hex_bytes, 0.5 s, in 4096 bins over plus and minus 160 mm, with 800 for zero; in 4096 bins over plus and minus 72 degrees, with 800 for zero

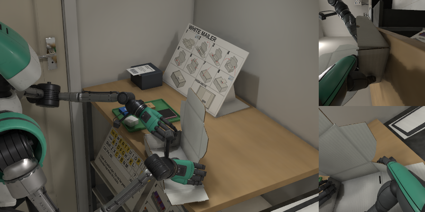R 84 949 1334, -16 50 85, 96 26 3, 96, tips 15 -36 106, 21 129 107, 4 130 108, -12 130 105, -31 125 83. L 57 981 1547, 78 62 6, -20 17 96, 4, tips 16 -53 123, 21 -71 124, 5 -72 126, -13 -73 121, -27 -71 109. Base. Camera 1834, 1 48 88, 100 -2 0

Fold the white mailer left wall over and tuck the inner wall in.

80A7F77F47FD7FC8010138008008008008008008008008008008008008008008008AA829889800800800FFF7F380D8008008008008008008008058187E8800800800800800800
